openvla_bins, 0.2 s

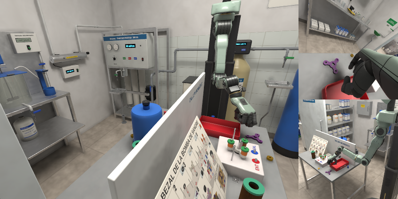R 551 147 863, 4 92 38, 26 36 -90, 15, tips 22 32 129, 23 80 130, 8 52 89, -13 48 80. Base. Camera 576, -5 -92 -38

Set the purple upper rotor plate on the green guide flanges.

126 128 128 128 128 128 33 128 128 128 128 128 128 128 128 128 128 128 128 128 128 128
